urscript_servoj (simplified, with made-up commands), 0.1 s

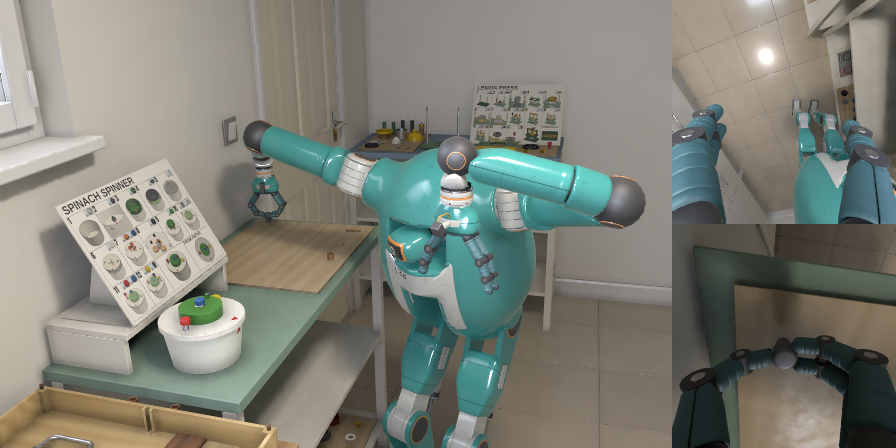R joints 125 97 109 76 63 66 -80, -65 -745 39, -2 -1 -100, -51 86 0, 17, tips 0 -19 129, 12 16 130, -12 16 131. L joints 110 87 -57 117 -64 105 -28, 390 259 234, 0 0 -100, 0 -100 0, 126, tips 0 75 145, 12 -74 147, -12 -74 147. Torso joints 432. Base. Camera 1445 889 775, -71 -62 -33, -65 76 -5
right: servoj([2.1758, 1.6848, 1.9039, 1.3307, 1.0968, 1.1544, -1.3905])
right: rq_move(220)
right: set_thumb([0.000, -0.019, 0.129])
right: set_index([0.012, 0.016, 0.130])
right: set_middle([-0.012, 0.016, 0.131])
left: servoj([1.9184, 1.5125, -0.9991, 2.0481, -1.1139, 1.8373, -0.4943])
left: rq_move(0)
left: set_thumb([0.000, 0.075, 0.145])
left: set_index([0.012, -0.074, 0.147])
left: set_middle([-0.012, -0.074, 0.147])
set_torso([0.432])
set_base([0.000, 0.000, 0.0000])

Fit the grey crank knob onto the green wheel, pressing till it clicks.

right: servoj([2.1936, 1.5435, 1.8300, 1.5099, 1.1666, 1.1824, -1.4553])
right: rq_move(249)
right: set_thumb([0.000, -0.014, 0.126])
right: set_index([0.012, 0.010, 0.128])
right: set_middle([-0.012, 0.010, 0.128])
left: servoj([1.9179, 1.5132, -0.9992, 2.0479, -1.1139, 1.8369, -0.4953])
